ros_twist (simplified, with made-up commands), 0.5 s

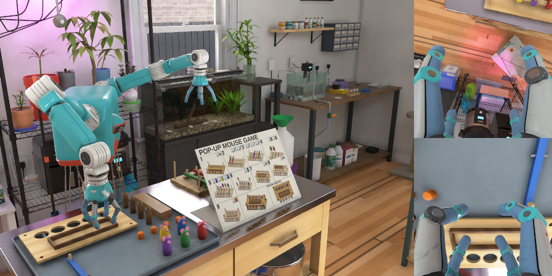R 143 -719 1027, -1 0 -100, -98 21 1, 59, tips 0 -36 123, 36 0 123, 0 36 123, -36 0 123. L 542 95 1226, 0 0 -100, 0 -100 0, 126, tips 0 73 123, 73 0 123, 0 -73 123, -73 0 123. Base. Camera 351 -1855 1625, 11 95 -29, 99 -12 -2

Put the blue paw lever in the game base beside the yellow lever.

right_twist: {linear: {x: -0.109, y: -0.181, z: -0.056}, angular: {x: 0.00, y: 0.01, z: 0.00}}
right_gripper: {position: 0.059}
right_thumb: {thumb_x: 0.000, thumb_y: 0.000, thumb_z: 0.000}
right_index: {index_x: 0.000, index_y: 0.000, index_z: 0.000}
right_middle: {middle_x: 0.000, middle_y: 0.000, middle_z: 0.000}
right_ring: {ring_x: 0.000, ring_y: 0.000, ring_z: 0.000}
left_twist: {linear: {x: 0.000, y: 0.000, z: 0.000}, angular: {x: 0.00, y: 0.00, z: 0.00}}
left_gripper: {position: 0.126}
left_thumb: {thumb_x: 0.000, thumb_y: 0.000, thumb_z: 0.000}
left_index: {index_x: 0.000, index_y: 0.000, index_z: 0.000}
left_middle: {middle_x: 0.000, middle_y: 0.000, middle_z: 0.000}
left_ring: {ring_x: 0.000, ring_y: 0.000, ring_z: 0.000}
cmd_vel: {linear: {x: 0.000, y: 0.000}, angular: {z: 0.000}}
